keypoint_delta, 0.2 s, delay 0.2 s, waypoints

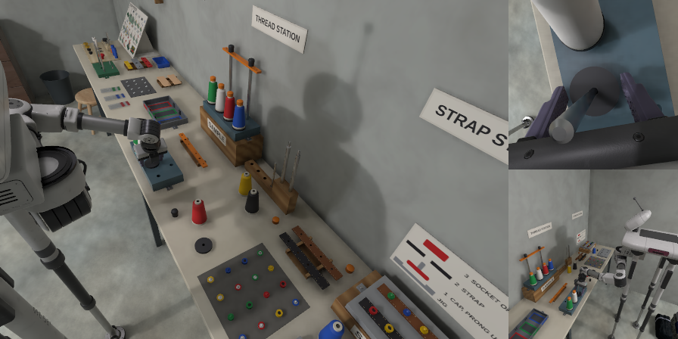R -359 769 879, -23 90 37, 85 -1 53, 63. Base. Camera 830, 5 67 74, 100 -8 0

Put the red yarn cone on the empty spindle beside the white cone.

R501499501494501495504502502 B500500500
